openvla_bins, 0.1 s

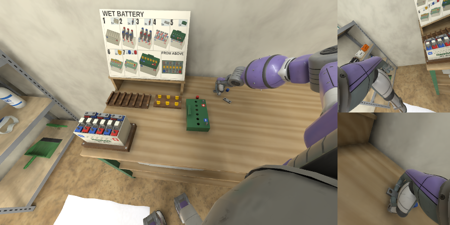R 312 -133 753, 0 60 80, 3 -80 60, 6, tips 18 31 106, 18 61 107, 7 43 73, -10 40 65. L -480 175 212, 0 60 80, 46 71 -53, 96, tips 15 12 123, 21 -106 124, 4 -106 125, -13 -107 122. Base. Head -27 53. Camera 1370, 0 -60 -80

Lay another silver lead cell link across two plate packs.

128 128 128 128 128 128 0 128 128 128 128 127 127 128 128 128 128 128 128 128 128 128 128 128 128 255 128 128 128 128 128 128 128 128 128 128 128 128 128 128 128 128 128
